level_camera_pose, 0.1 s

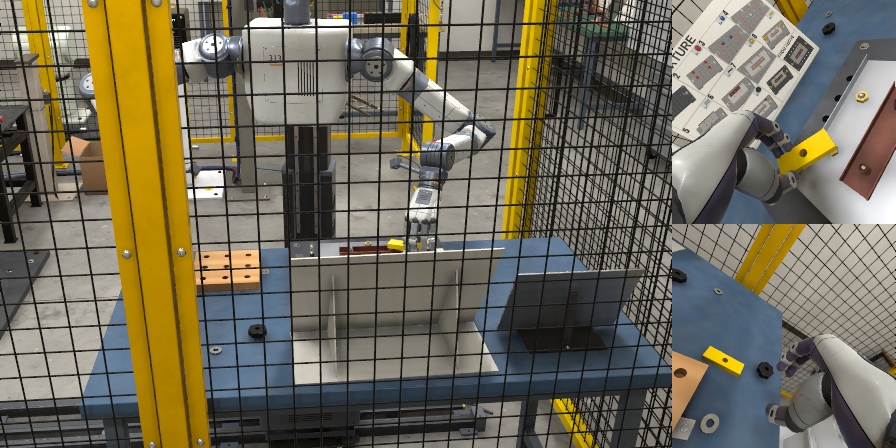R -453 789 1624, -2 97 -26, -9 -26 -96, 43, tips 15 18 124, 24 75 125, 6 76 126, -10 40 66, -21 39 60. L 192 793 1612, 0 100 0, 40 0 92, 22, tips 15 -28 124, 24 -65 125, 5 -65 125, -10 -43 56, -22 -42 51. Base. Camera 910, 0 42 91, 100 0 0
R387697656498597474491474404043t500500500i500500500m500500500r500500500l500500500 L548698653500600500540500592022t500500500i500500500m500500500r500500500l500500500 B500500500

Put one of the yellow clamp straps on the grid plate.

L554698660500600500525500597007t504466485i497517493m500517492r500501500l501500501
